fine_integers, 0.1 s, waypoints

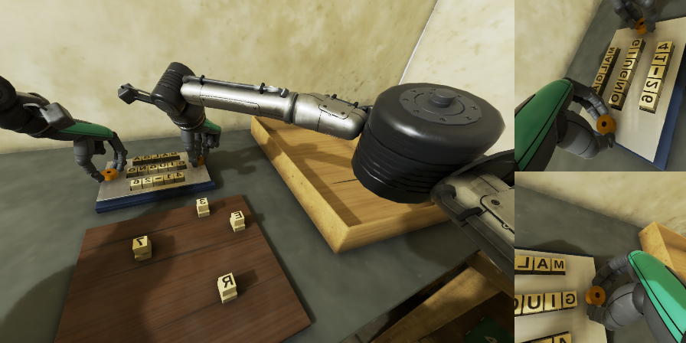R 721 12 46, 1 3 -100, 93 -36 0, 28, tips 14 25 124, 24 67 125, 6 68 125, -11 43 56, -22 41 51. L 682 203 47, 0 1 -100, -86 51 0, 28, tips 16 -24 125, 23 -67 125, 6 -66 125, -10 -43 56, -22 -42 51. Base. Head -13 14. Camera 259 -21 329, 79 -22 -58, -21 -97 9
72097,1182,4627,-25714,-17721,-351,2777,1406,2470,12450,2362,6700,12530,588,6795,12549,-1053,4305,5614,-2205,4130,5089,68193,20347,4654,-15587,27206,62,2771,1637,-2402,12460,2325,-6725,12486,603,-6622,12518,-979,-4270,5588,-2198,-4212,5071,0,0,0,-2304,2448

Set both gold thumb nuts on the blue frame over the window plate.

72064,1151,4692,-18311,-24622,-855,3522,1409,2033,12449,2351,7183,12532,585,7203,12554,-1048,4129,6125,-2171,3979,5596,68096,20312,4691,-22515,22322,-424,3573,1525,-2094,12400,2328,-7183,12490,603,-7185,12518,-976,-4114,6199,-2200,-4063,5426,6,11,4,-2473,2449
